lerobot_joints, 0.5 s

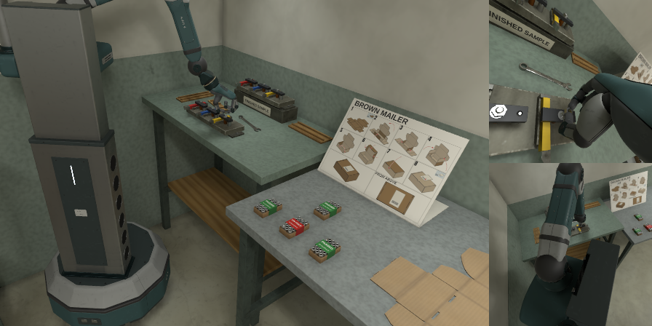R joints 84 56 108 -21 0, 134 -546 924, 0 -1 -100, 10 -99 1, 2, tips 18 34 106, 19 58 108, 7 45 63. Torso joints 820. Base. Camera -1338 -636 1536, 87 0 -50, 3 -100 4
{"j1.pos": 83.9, "j2.pos": 56.0, "j3.pos": 108.0, "j4.pos": -21.4, "j5.pos": 0.2, "grip.pos": 3, "thumb_x.pos": 17.8, "thumb_y.pos": 33.9, "thumb_z.pos": 106.0, "index_x.pos": 18.5, "index_y.pos": 57.8, "index_z.pos": 107.7, "middle_x.pos": 6.6, "middle_y.pos": 44.9, "middle_z.pos": 63.0, "t1.pos": 819.7, "forward.pos": 0.0, "left.pos": 0.0, "turn_left.pos": 0.0}

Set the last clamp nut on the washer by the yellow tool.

{"j1.pos": 83.9, "j2.pos": 57.4, "j3.pos": 107.1, "j4.pos": -21.3, "j5.pos": 0.6, "grip.pos": 1, "thumb_x.pos": 17.6, "thumb_y.pos": 34.1, "thumb_z.pos": 105.8, "index_x.pos": 18.6, "index_y.pos": 57.7, "index_z.pos": 107.8, "middle_x.pos": 6.6, "middle_y.pos": 44.9, "middle_z.pos": 62.9, "t1.pos": 819.7, "forward.pos": 0.0, "left.pos": 0.0, "turn_left.pos": 0.0}
